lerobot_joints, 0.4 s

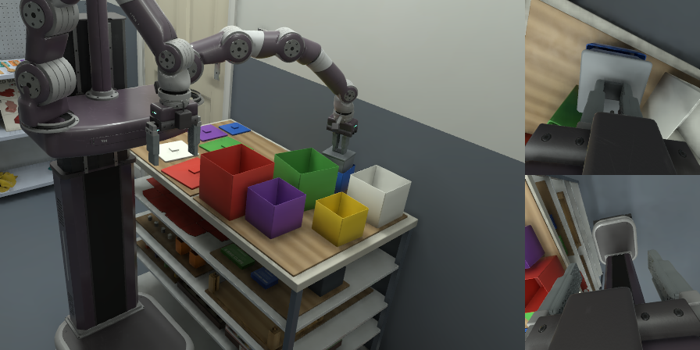R joints -30 11 12 114 0 42 30, 350 -19 1138, 0 0 -100, 0 -100 0, 94. L joints 67 70 7 53 -8 42 42, 262 726 941, -4 16 -99, 97 23 0, 24. Torso joints 830. Base. Camera 1197 -561 1619, -63 62 -46, 66 74 9
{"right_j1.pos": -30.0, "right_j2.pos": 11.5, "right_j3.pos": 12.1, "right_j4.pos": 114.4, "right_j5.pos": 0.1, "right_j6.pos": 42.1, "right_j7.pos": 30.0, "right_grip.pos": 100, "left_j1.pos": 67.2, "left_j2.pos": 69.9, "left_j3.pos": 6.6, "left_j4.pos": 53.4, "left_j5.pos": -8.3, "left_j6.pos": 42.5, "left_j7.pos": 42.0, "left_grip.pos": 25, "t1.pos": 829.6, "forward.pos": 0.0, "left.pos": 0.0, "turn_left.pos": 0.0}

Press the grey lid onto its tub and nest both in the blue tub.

{"right_j1.pos": -30.0, "right_j2.pos": 11.5, "right_j3.pos": 12.1, "right_j4.pos": 114.4, "right_j5.pos": 0.1, "right_j6.pos": 42.0, "right_j7.pos": 30.0, "right_grip.pos": 100, "left_j1.pos": 67.1, "left_j2.pos": 75.7, "left_j3.pos": 6.7, "left_j4.pos": 49.5, "left_j5.pos": -8.7, "left_j6.pos": 40.4, "left_j7.pos": 42.5, "left_grip.pos": 0, "t1.pos": 829.6, "forward.pos": 0.0, "left.pos": 0.0, "turn_left.pos": 0.0}
